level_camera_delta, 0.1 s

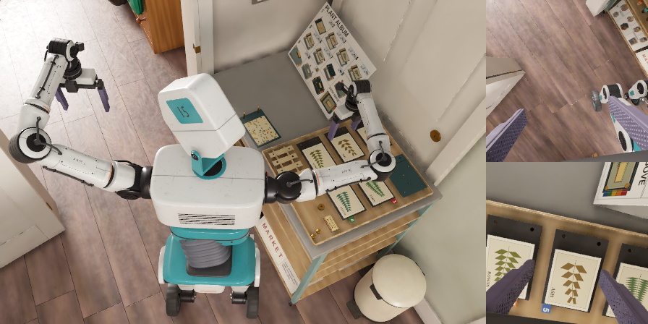R 459 1389 1002, -1 100 0, 88 1 47, 102. L -481 1163 917, 0 100 0, 100 0 -2, 128. Base. Camera 1476, 4 85 52, 100 -4 0

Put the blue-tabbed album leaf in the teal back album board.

R514518505501507499500 L500500500
